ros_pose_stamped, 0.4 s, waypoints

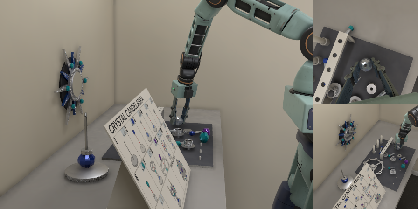R 475 -427 845, 15 -21 -96, -81 -59 0, 40. Base. Camera 337 1082 1268, 15 -96 -23, -99 -16 2
pose: {position: {x: 0.4751, y: -0.4266, z: 0.8446}, orientation: {x: 0.883, y: -0.450, z: 0.118, w: 0.061}}
gripper: {position: 0.0405}
base: {forward: 0.0000, left: 0.0000, turn_left: 0.000}

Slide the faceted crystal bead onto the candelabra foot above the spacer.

pose: {position: {x: 0.4748, y: -0.4276, z: 0.8799}, orientation: {x: 0.883, y: -0.450, z: 0.118, w: 0.061}}
gripper: {position: 0.0358}
base: {forward: 0.0001, left: 0.0000, turn_left: 0.000}
